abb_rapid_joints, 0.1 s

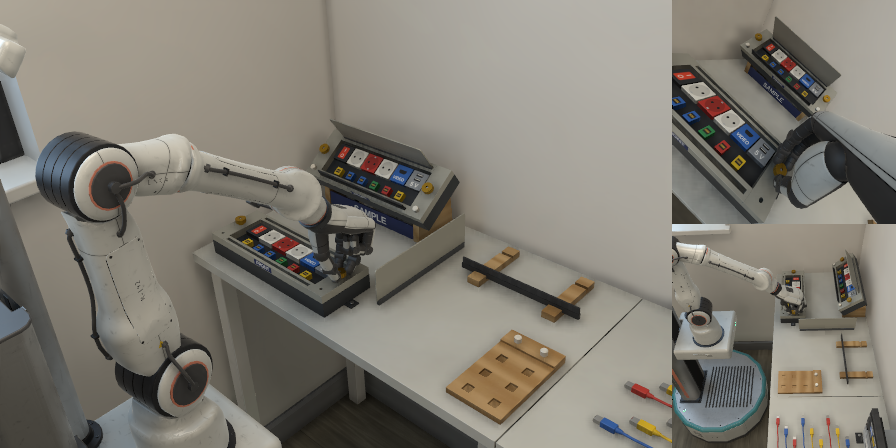R joints -7 -12 136 3 21 -16, 518 86 75, 2 0 -100, 98 18 2, 14, tips 17 48 175, 34 83 177, 8 83 177, -15 61 79, -31 60 72. Torso joints 385. Base. Camera -303 -835 929, 57 64 -52, 71 -70 -8
MoveAbsJ [-6.8,-11.9,135.9,2.6,20.8,-15.7], vmax, fine, tool0;
g_MoveTo 13.5;
Set_thumb [17.4,48.1,175.1];
Set_index [33.6,82.6,177.2];
Set_middle [7.8,83.2,176.8];
Set_ring [-14.7,61.2,79.4];
Set_little [-31.2,59.5,72.3];
Set_torso [385.4];
Set_base [0.0,0.0,0.0];

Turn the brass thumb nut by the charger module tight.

MoveAbsJ [-6.3,-11.7,135.8,5.5,20.9,-19.7], vmax, fine, tool0;
g_MoveTo 0.3;
Set_thumb [23.4,65.1,170.1];
Set_index [31.6,73.6,174.2];
Set_middle [7.8,74.2,172.8];
Set_ring [-15.0,61.7,79.0];
Set_little [-30.1,58.9,72.8];
Set_base [0.0,0.1,0.0];
